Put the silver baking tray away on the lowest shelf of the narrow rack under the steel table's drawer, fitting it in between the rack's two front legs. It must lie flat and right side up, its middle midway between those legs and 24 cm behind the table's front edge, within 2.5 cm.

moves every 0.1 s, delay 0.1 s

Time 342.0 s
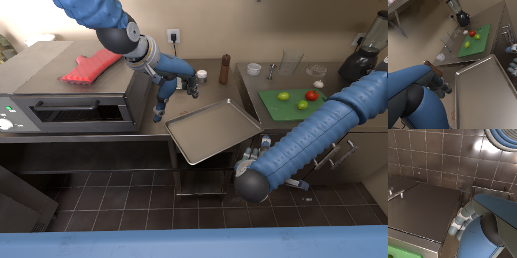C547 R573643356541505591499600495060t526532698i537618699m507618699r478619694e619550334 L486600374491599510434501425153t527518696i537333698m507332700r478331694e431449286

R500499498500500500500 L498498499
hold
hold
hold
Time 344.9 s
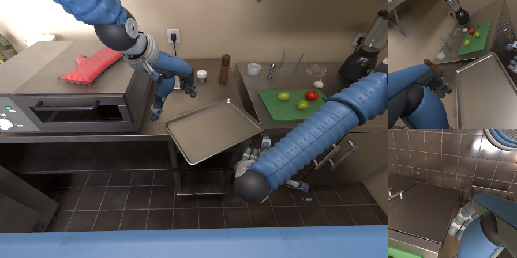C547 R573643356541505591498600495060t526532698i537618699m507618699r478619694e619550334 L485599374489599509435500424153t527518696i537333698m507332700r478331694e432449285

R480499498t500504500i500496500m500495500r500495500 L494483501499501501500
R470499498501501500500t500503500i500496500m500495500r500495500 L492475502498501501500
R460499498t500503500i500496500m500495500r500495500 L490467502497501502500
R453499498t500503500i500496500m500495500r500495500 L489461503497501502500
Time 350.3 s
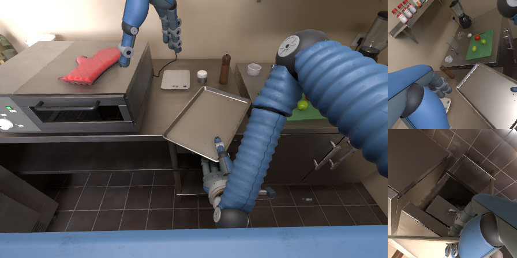C547 R529639358486478597498598522000t527564697i537588700m507590697r478590693e566543342 L472555377484599505433493426153t527518696i537333698m507332700r478331694e419439262

R532498490506482500500e547506502
R531498487506482500500e549505500 Le502502508
R531499485506483501500e550505498
R531500481505483501500e552506496 Le502500509
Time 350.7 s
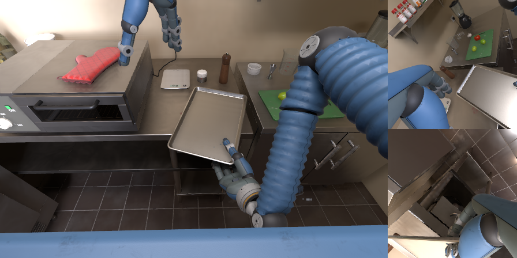C547 R536638355468476592493597523000t527564697i537588700m508590697r478590693e577542342 L472554377484599505433493427153t527518696i537333698m507332700r478331694e418439262

R532500478504483501500e554505495
R533499474504483501500e561504492
R535500472504482501500e568501486 Le501500509
R536501468503482500500e575499482
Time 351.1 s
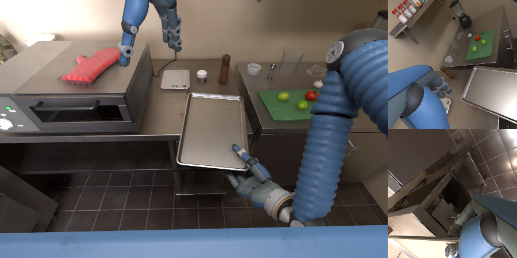C547 R545639348451475584488597523000t527564697i537588700m508590697r478590693e593542341 L472554377484599505433493426153t527518696i537333698m507332700r478331694e418439262

R538500465503481500500e576496477
R539501460503481500500e560496479 Le502501509
R541501456503480500500
R543502452503479500500
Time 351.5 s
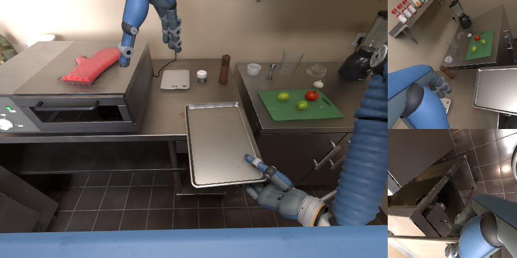C547 R556641337435475572485597519000t527564697i537587700m508590697r478590693e614541336 L472554377484599505433493427153t527518696i537333698m507332700r478331694e418439262

R545502450502479500500
R547502447502478500500
R548503445501478500500
R548503445501479500500e511521495
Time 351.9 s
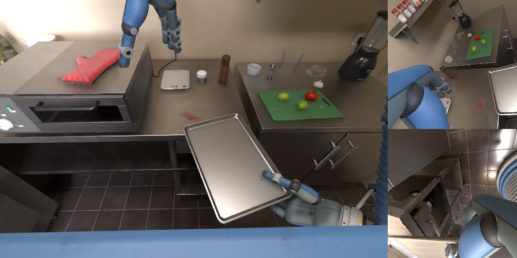C547 R569642321419478555483597515000t527564697i537588700m508590697r478590693e621540333 L472555377484599505433493427153t527518696i537333698m507332700r478331694e418439262

R545503447501480501500e510523495 Le503503507
R537503457501484501500e509522496
R526502467501488502500e509518495 Le503503506
R514500481e508511497
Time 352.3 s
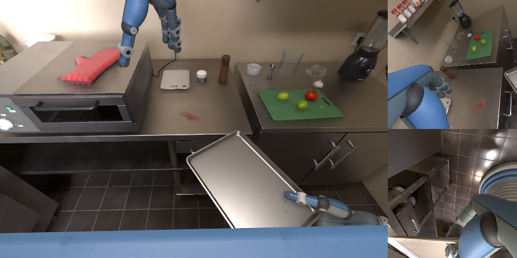C547 R583644304409481537483598509000t527564697i537588700m508590697r478590693e623544333 L472554377484599505433493426153t527518696i537333698m507332700r478331694e418439262

Rt503525491r500496499e505507497
R501498497
hold
R499498500501500503500
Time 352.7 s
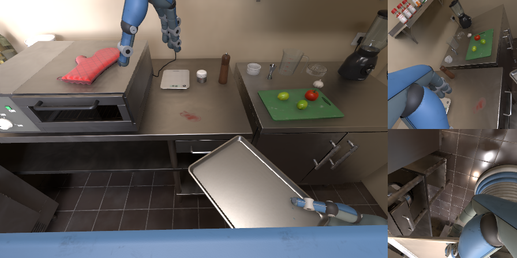C547 R586644301408481533483598509000t527564697i537588700m508590697r478590693e624545332 L472554377484599505433493426153t527518696i537333698m507332700r478331694e418439262

hold
R498498499501499504500
hold
hold
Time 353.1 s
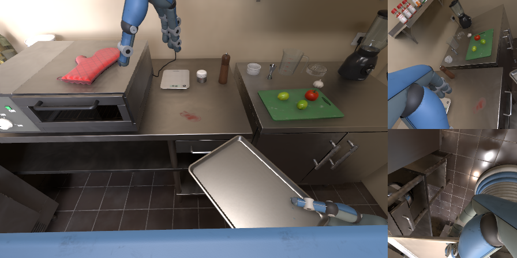C547 R585644301407480532482598509000t527564697i537588700m508590697r478590693e624546332 L472554377484599505433493426153t527518696i537333698m507332700r478331694e418439262

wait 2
Rt503524491r501495498
R499499500 L499500499
R499502500e500505500 L499504499e501506509
R499508499e500510500 L499509499e501512508
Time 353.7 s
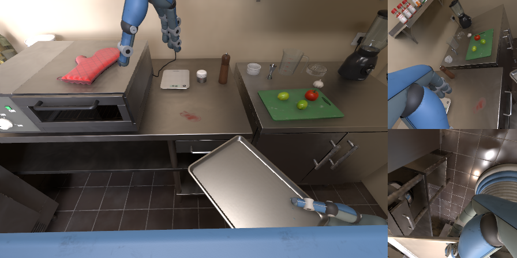C547 R585644301408480532481598509000t527564697i537588700m508590697r478589693e625546332 L472554377484599505433493426153t527518696i537333698m507332700r478331694e418439262

R499514499e500517500 L499516498e501519508
R499520499e501524500 L498522498e501525507
R499525499501500504500e501529499 L499527498e501529507
R499531499e502534499 L499532498e502531508
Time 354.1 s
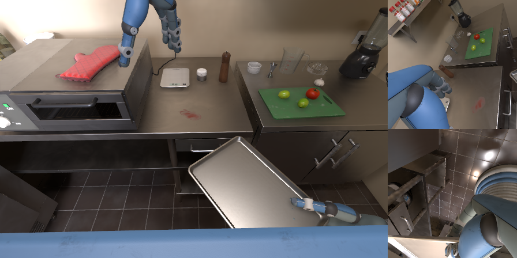C547 R586644301407480532482598508000t527564697i537588700m508590697r479589693e624546332 L472555377484599505433493427153t527518696i537333698m507332700r478331694e418439263

R498533499e502535499 L499533499e502532509
R499531499501500504500e502533499 L499532499e502532508
R498528499e501530500 L498529499e502532507
R499527499e500529500 L498528498e502532506
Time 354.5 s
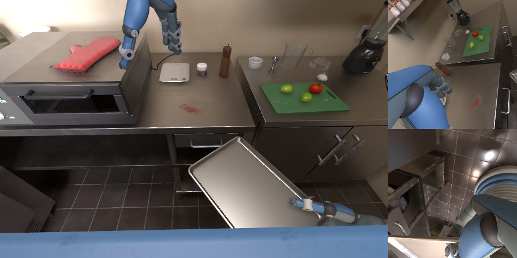C547 R585646301408479532480598508000t527564697i537588700m508590697r479589693e625549331 L472556377484599505433493426153t527518696i537333698m507332700r478331694e418440263

R499527499e499529500 L498528498e502532506
R499528499e500530500 L499529498e502532507
R499527499e500529500 L499528499e502532507
R499527499e500530500 L499528499e502532507
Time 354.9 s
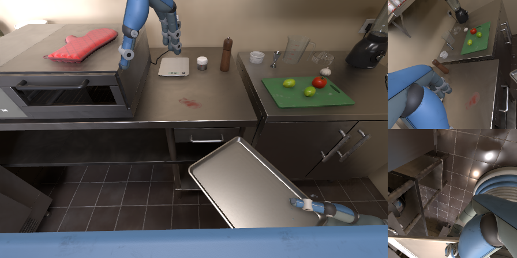C547 R586646301408479532480598508000t527564697i537588700m508590697r479589693e625548332 L472556377484599505433493426153t527518696i537333698m507332700r478331694e418439263

R499526499e500529500 L499527499e502532506
R499527498e500530500 L499528498e501532506
R499527498e500529500 L499528498e501532506
R499528499e500530500 L499529498e502532507
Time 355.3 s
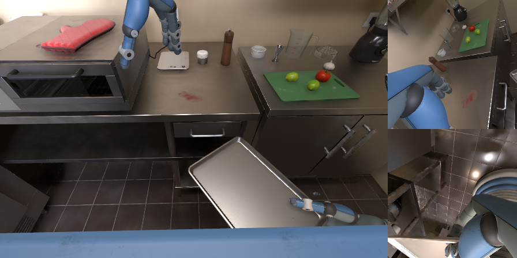C547 R586646301408479532480598508000t527564697i537588700m508590697r479589693e625548332 L472556377484599505433493426153t527518696i537333698m507332700r478331694e418439263

R499527499e500529500 L499528499e502531506
R499527499e500529500 L499528499e502531507
R498526499e500528500 L498527499e502531506
R498526499e500528500 L498527499e501531506
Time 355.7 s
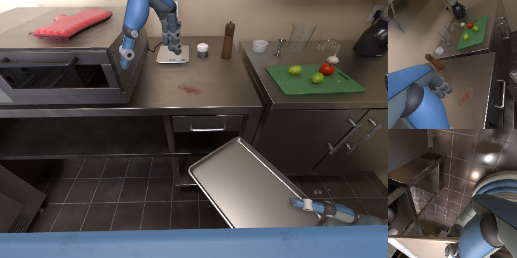C547 R586646301408479532480598508000t527564697i537588700m508590697r479589693e625549332 L472556377484599505433493426153t527518696i537333698m507332700r478331694e418440264

R499526499e500528500 L498527499e501531506
R499526499e500528500 L499527499e501531506
R499527499e500529500 L499527499e502531506
R499527499e500529500 L499528498e502531506
